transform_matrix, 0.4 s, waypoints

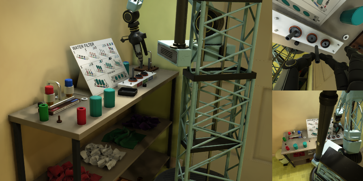R 487 234 1013, 0 -26 -97, 94 -32 8, 8, tips 0 -18 175, 30 95 177, 0 13 177, -30 95 176. Camera -1373 762 1400, 92 -25 -30, -25 -97 3
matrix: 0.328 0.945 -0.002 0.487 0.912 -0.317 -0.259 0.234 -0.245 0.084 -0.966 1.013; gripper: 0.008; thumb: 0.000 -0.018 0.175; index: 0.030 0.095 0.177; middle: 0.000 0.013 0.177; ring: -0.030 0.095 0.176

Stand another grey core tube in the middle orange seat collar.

matrix: 0.399 0.917 -0.024 0.472 0.885 -0.392 -0.252 0.251 -0.241 0.079 -0.967 0.988; gripper: 0.000; thumb: 0.000 0.005 0.164; index: 0.030 0.094 0.177; middle: 0.000 -0.023 0.157; ring: -0.030 0.094 0.176
